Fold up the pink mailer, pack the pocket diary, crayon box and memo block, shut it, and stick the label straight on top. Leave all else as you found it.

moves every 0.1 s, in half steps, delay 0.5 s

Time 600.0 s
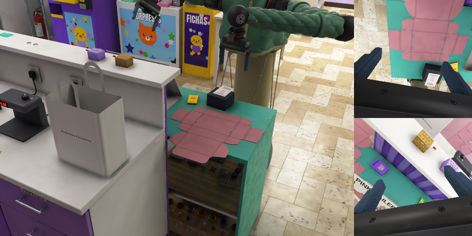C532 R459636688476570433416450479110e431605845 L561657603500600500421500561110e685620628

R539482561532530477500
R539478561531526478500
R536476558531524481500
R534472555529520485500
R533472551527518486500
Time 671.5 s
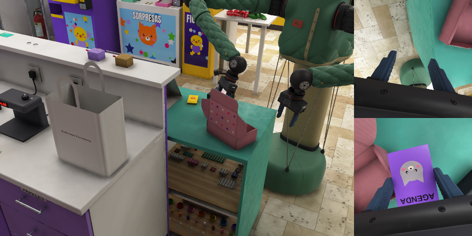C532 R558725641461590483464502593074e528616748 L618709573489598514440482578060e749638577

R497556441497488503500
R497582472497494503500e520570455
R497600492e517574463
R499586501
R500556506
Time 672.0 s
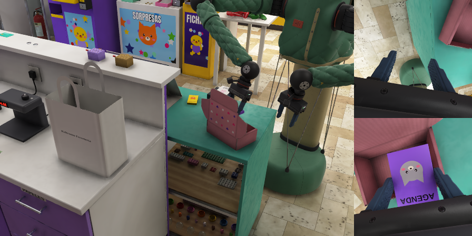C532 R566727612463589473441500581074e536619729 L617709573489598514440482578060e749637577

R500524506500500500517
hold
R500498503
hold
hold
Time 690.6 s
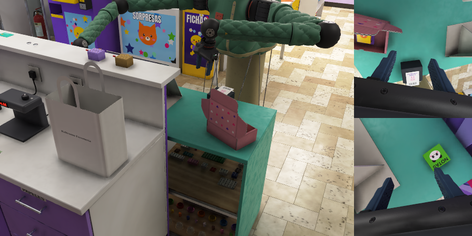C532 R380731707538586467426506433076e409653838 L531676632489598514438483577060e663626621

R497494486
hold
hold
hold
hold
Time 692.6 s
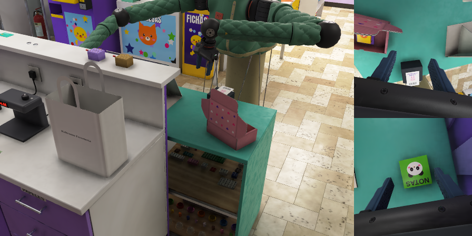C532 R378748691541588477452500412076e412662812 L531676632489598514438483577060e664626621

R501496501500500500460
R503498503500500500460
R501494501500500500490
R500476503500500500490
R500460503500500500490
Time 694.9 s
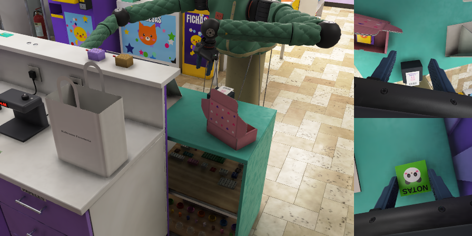C532 R379745691541588478452500412054e412660814 L531676632489598514438483577060e664626621

R536422537496532487500
R541406516500532492500
R545406503506528494500e495460527
R547402496509526497500e496450515
R545400495510526499500e497450511
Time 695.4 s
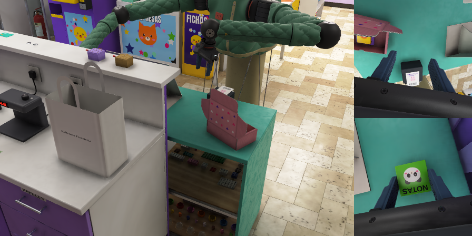C532 R383739700543584468439500421054e410657830 L531676632489598514438483577060e664626621

R545400495511526500500e498452507
R548402492510526502500e499452499
R548402489510526502500e499452490 Le486500497
R550406488508524500500e499454482
R554408487508522500500e500456480 Le484508496
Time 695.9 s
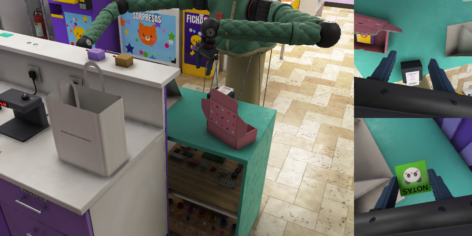C532 R393717701537584461422506438054e408644844 L531676632489598514438483577060e663626621

R558412485507522502500e502452479
R565418481504522504500
R570422477501520504500
R578432474500518506500
R585446470496514507500e502464456
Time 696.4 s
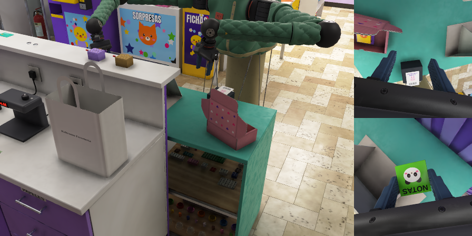C532 R407689698526588461408510461054e409630846 L530675632489598514438483577060e663625621

R591458464494512508500
R591466462494514508500
R594468462494516506500e506468435
R585470467497518503500
R554480481
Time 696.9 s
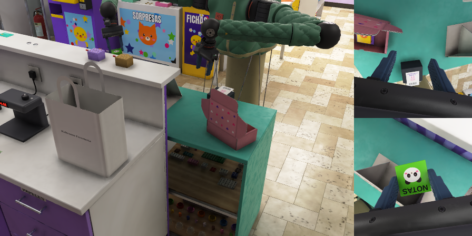C532 R426671691514589458402505478054e410618841 L531676632489598514438483577060e663626621

hold
R499498504499500499500
hold
hold
R501496501 B497503500
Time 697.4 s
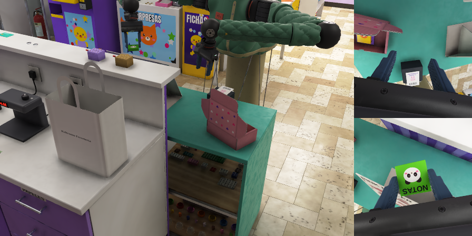C532 R447664682504589454400500491054e411609829 L531676632489598514438482577060e663626621

B491509500
B485517499
B480523499
B474529499
B468535500
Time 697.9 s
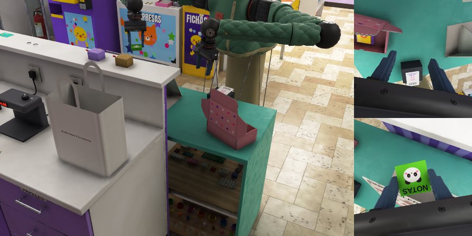C532 R448664682504588453400500492054e412609829 L531676632489598514438483577060e664626621

B464541499
B460544499
B457548499
B454551500
B454551499
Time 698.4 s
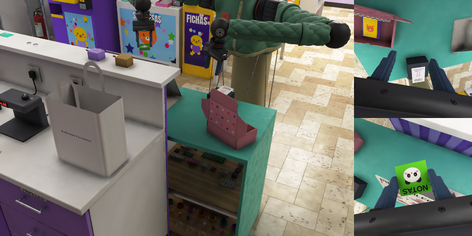C532 R463664682504588453400500492054e430609830 L546676632489598514439483577060e682626621

B453553499
B453553499
B454550500
B456548500
B460545499
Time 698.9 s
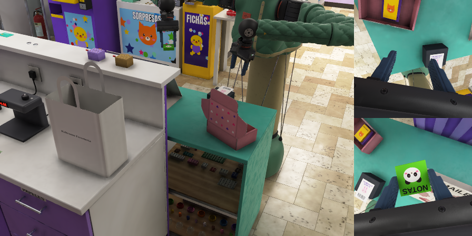C532 R497664682504588453400500492054e464609830 L579676631489598514439483577060e716626620

B464541499
B468536500
L497498503 B473530500
B478525500
B484518500
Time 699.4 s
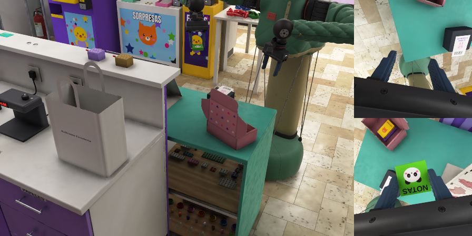C532 R536664681503588453400500493054e500609829 L618676630489598514439482577060e750626619

B489511500
hold
hold
hold
hold
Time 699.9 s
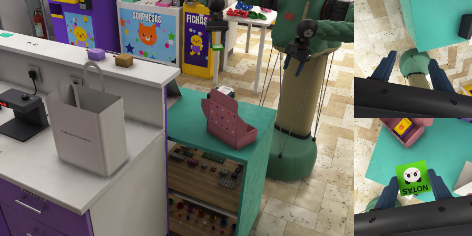C532 R555664680504588453400500493054e520610829 L637676629489598514439482577060e770626618

hold
hold
hold
hold
hold
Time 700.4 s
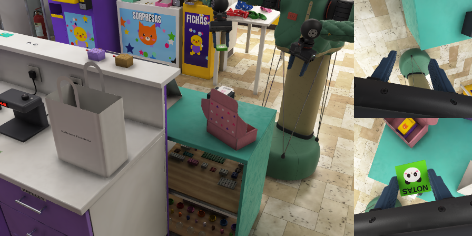C532 R557664680504588453400501493054e522609829 L639676630490598514439483577060e772626618

R503526472500512500500
R507552439500524500500
R512566421500528500500
R512564421499530501500e512516395
R512562426499530501500e516516397
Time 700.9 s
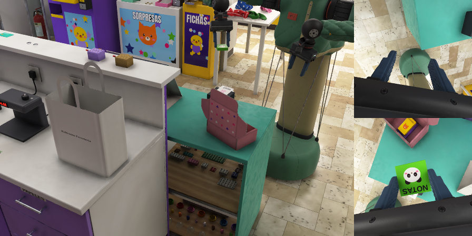C532 R558664680504588453400500493054e522609829 L640676630489598514439482577060e772626618

R510562428499530501500e520524393
R509564429499530501500e521532397
R509564429497530500500e527532394
R510568428497530500500
R509566426499530501500
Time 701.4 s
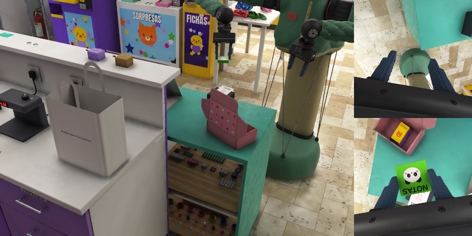C532 R559679663493589454401500515054e524612806 L640676629489598514439482577060e772626618

R510562428500530500500
R510560425500530500500
R510560425499528501500e553546394
R512560424499528501500
R512558424499528501500
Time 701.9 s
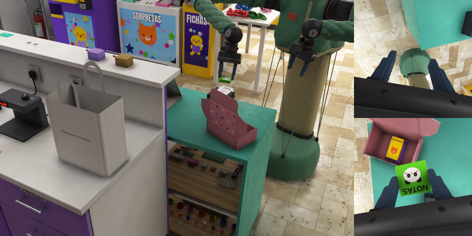C532 R561697643481588457409500541054e531619781 L640676630489598514439483577060e772626618

R510560428500528500500
R510566434497530500500e574566404 Le489504497
R507572448499530501500e571566418
R506586469499520501500e560572435
R503588492e538574462
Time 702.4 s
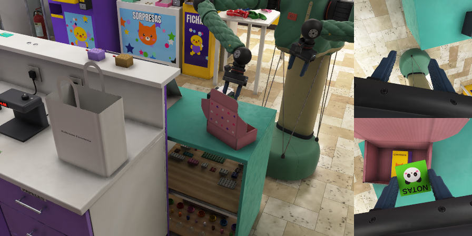C532 R564716620469588465425500566054e544630756 L640676630489598514439483577060e772626618

R500568503e526558477
R500538506499500499517
R500508503
R500502503500500500500
hold
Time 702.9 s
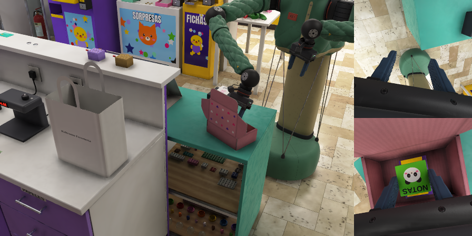C532 R566735608463588472439500579054e557644740 L640676629489598514439482577060e772626618

hold
hold
hold
R501452504500500500465 L477504483497516503476
R500412506500496500500e494464506 L455512463496532507500
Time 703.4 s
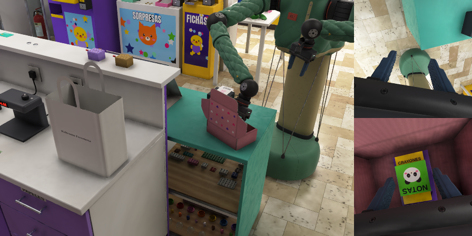C532 R566743608463588471439500579071e557648739 L640676630489598514439483577060e772626618

R489414514497484500500e480462517 L445516453496536507500
R483446525496470501500e467478535 L445516450496536507500
R473462538494464500500 L444516452496538507500
R467470549494462500500 L444514452494538508500
R460476556494462500500 L445516453494538508500
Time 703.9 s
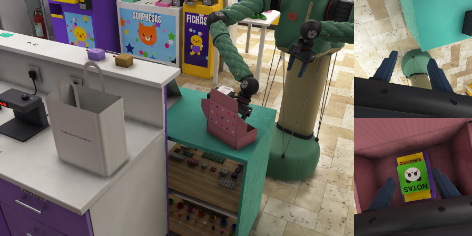C532 R565731608464588470437500578037e555642741 L634678624488598514452482586036e767627617

R460478559494462500500e450502572 L448516453494536508500
R459480558494462500500 L448514453496536507500
R459482555494462500500 L448514453496536507500
R459484552496462499500e470506564 L446516452496536510500e426516500
R457482548494462500500 L445516450496538510500e422512501
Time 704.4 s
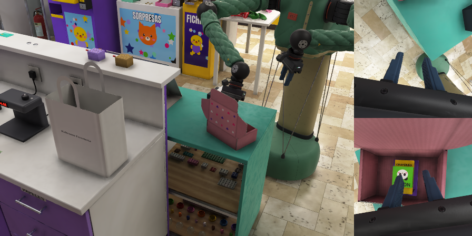C532 R558724618474586457417503555036e541636759 L620683612487598515483483597036e754630615

R460478539494462500500 L446514452494538508500
R460478534494462500500 L446514452494536508500
R463482525494462500500 L446516452494536508500
R463482517493462501500 L445516453494536508500
R467482507493464501500 L446518455494536508500e404518514
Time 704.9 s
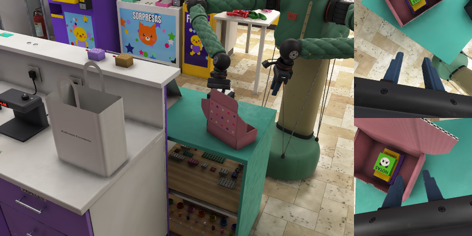C532 R547720632491584446403504522036e529634781 L605688598485597517518486597036e738633614

R470480501494462500500 L445518453494536508500
R475482497494462500500 L445514453494536508500
R475482491493462501500 L446516455496538507500
R479484487493462501500e517550460 L446514455493536507500
R480484486494462500500e521544451 L451514459493534507500
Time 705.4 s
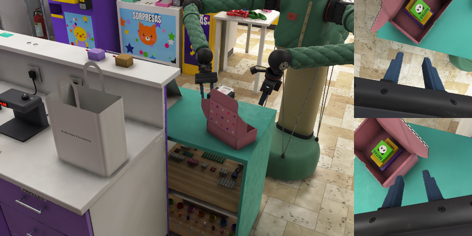C532 R536715637510581442401504487036e525639793 L590693584484597519551492585036e720637616

R480482486493462501500e523538441 L470506476496522504500
R483486489493464501500e526542441 L493502493
R492486491496478501500 L503494500
hold
hold
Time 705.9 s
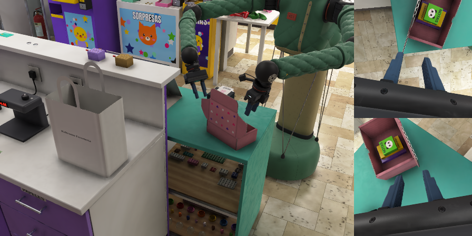C532 R529711633533577446413502450036e527649790 L574699570485597521579499562036e697641622

R500496503
hold
hold
R503498500
R503496500
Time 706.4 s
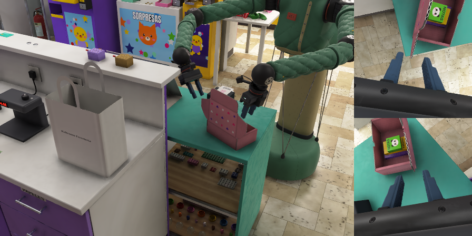C532 R527710632540576449421500439036e529653786 L574699570485597520579500561036e694641623

hold
hold
hold
R513520487 L497524508
R524542470 L494554514
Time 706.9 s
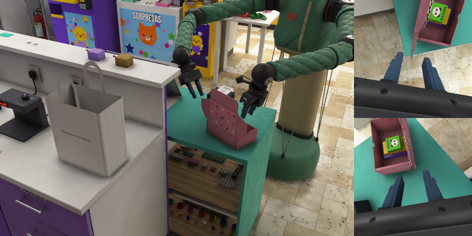C532 R527710632539576449421500439036e529653785 L574699570485597520579500561036e694641623

R533556462 L493570516
R527550465e534534438 L493564516e456540521
R518528482e526522455 L496534513e462524518
hold
hold
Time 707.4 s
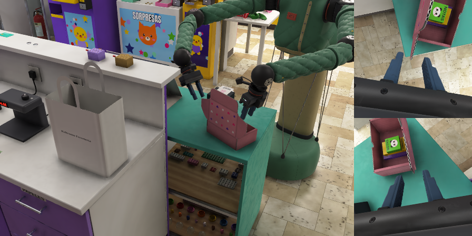C532 R529714629540576449421500439036e531656782 L573704571485597520579500561036e693644624

R501492504500500500464 L501494504500500500464
hold
L501500501
hold
hold
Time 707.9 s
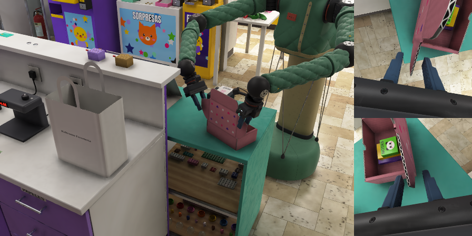C532 R533721624539576449421500439036e533659777 L572714573484597520579500561036e693648624

hold
R503496503499504501500 L501496504500498500500
R506496506500516503500 L504496507499484501500
R510496507500528503500 L510496510499470501500
R513498507497534503500 L513496513500464503500
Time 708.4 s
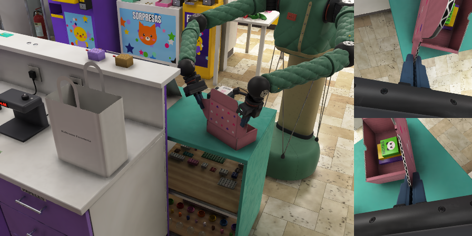C532 R533721624540576449421501439002e533659776 L572714573484597521579500561002e693648624

R514498509497536503500 L511496514500464503500
R514498509497536503500e496468499 L508496514499464504500e506506497
R513498507497536503500 L507496513499464504500e510504499
R514498506496536504500 L508496514500464506500e511506497
R514500506496536504500 L510498516500464506500
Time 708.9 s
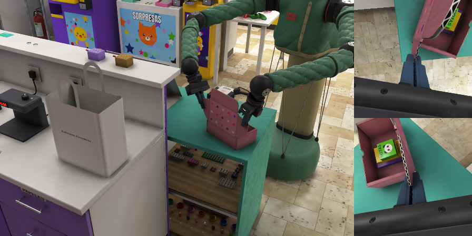C532 R535721625527576441410499457002e530655782 L574714574479597515565502576002e700649621

R516500504497534503500 L510498516500466506500
R517500506497536503500 L507498516499464507500
R517502506496536504500 L507498516499464507500
R516502504494536503500 L506498517500464508500
R514502503494536503500 L506500517500466508500e506504500
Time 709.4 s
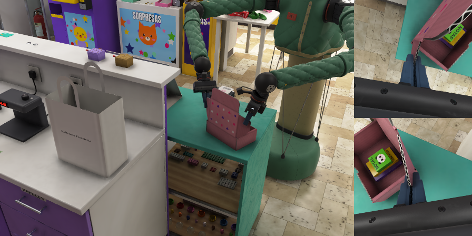C532 R538722626503574433401495490002e528640784 L576714577471596505536506593002e711647618

R514502503493536504500 L504500518499466510500
R514502500493536504500e516542470 L504500518500466511500
R514504500492536503500 L504500518500466511500
R513502499492534503500 L503500517500466511500
R513504499492534503500 L501502518501466513500
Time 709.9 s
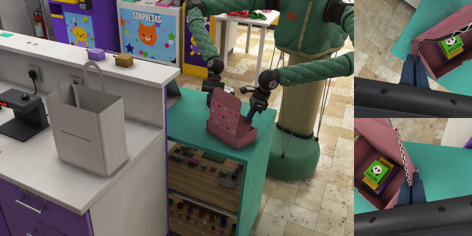C532 R542722626481570431402493520002e529642783 L578715581465594494506508600002e719646616

R513502499489536503500e527542456 L501502518501464513500e494510500
R513504499489536503500e530540451 L501502518501466513500
R511502497490534501500e531542452 L500502517501466513500
R511504497489534500500e531540455 L500504517503468514500
R510504496487536501500e535538451 L499502518501468516500
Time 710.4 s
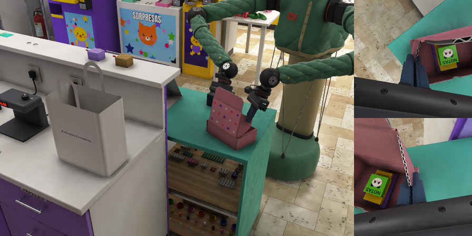C532 R546723626456563436414493551002e532652777 L579716584461590481472508596002e725646616

R510504496486532503500e535540453 L500504517500470517500
R508510503483520511500e527540470 L506510517493482521500
R508514509482506521500e518538484 L511516517484494527500
R507514510484500524500e516532487 L513516516483502525500
R506512509486498520500e514528489 L510514513484504521500
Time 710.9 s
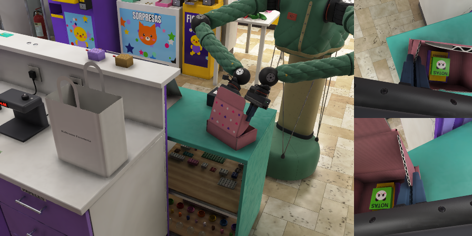C532 R549724624433554448439500579002e539660767 L579717588458585467439501580002e727647615

R503510506489498517500e514524489 L507512510487504516500
R503510506490498516500 L507510510489502514514
R503506506493500510500 L506506509493502510500
hold
R500498503
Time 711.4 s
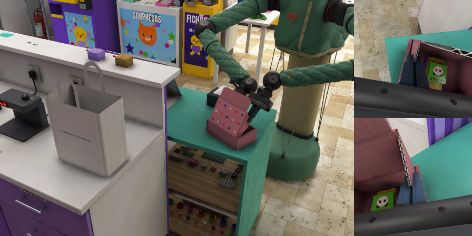C532 R551728625424535445442502581002e542667764 L581721591445571456436498577002e735654615

L503492506
L524468518500504497500
L544442527499510493538
L541434519496520487500
L525444503493528482500e509444494
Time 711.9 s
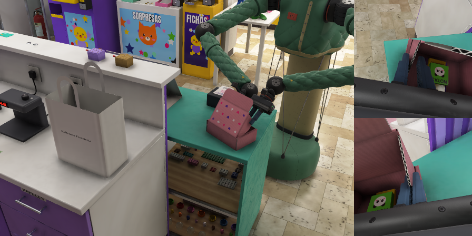C532 R552729625422526443441502581002e543669763 L582722592440564452437498577016e739659616

L511454492492532480500e494438494
L507458487493532479500e490444496
L509460486492532477500
L507460487493530479500
L507462487493530479500
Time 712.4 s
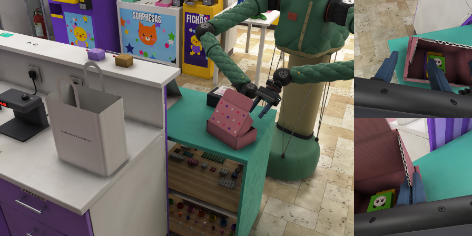C532 R552729625422526443441502581002e543669763 L590710595439569460450507587054e747649615

L504462490492530480500
L500464492492530480500
L496468496494528480500
L497480500496518487500
L497490503
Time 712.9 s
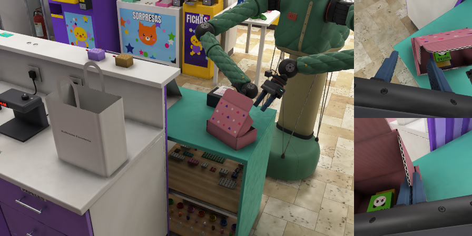C532 R552729625422526443441502581002e543669763 L592700590444578472480521596054e748635614

L500498503
hold
L499496504499502499500
L493488504497512492500
L486482506494524483500e453486501
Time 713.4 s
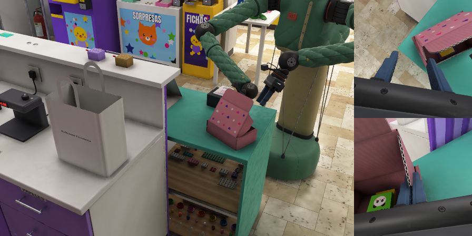C532 R552729625422526443441502581002e543669763 L591695589448582477499526597054e745630614

L476482510492530480500e441482503
L469484514492530480500
L463490520493530479500
L459494524493530479500
L453496527492532480500
L452496528492532480500
